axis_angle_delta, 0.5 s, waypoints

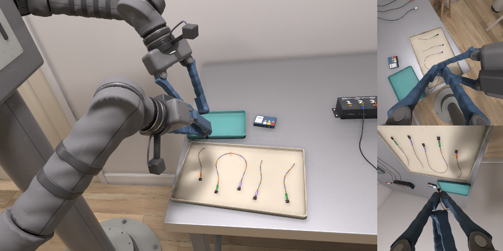R 580 -75 132, 43 58 -69, -90 17 -41, 2. L 572 -66 175, 38 -33 -87, -65 -76 0, 13. Camera 663 -581 548, -18 77 -61, 98 10 -15

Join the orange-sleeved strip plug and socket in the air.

right position: -1.2 -1.7 -0.2; rotation: -0.19 -0.69 0.70 3.6; gripper: 0.0
left position: -0.7 0.5 1.1; rotation: 0.44 0.38 -0.81 1.2
